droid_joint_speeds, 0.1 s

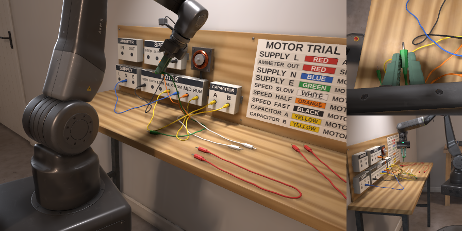R joints -22 25 78 31 84 -105, 453 224 1035, -28 44 -86, 85 53 0, 11. Torso joints 396. Base. Camera -32 -545 1187, 55 76 -34, 82 -57 5

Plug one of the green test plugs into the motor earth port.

[-0.12, -0.18, -0.01, 0.07, -0.27, 0.79, 1.00, 0.000, 0.000, 0.000, 0.00]
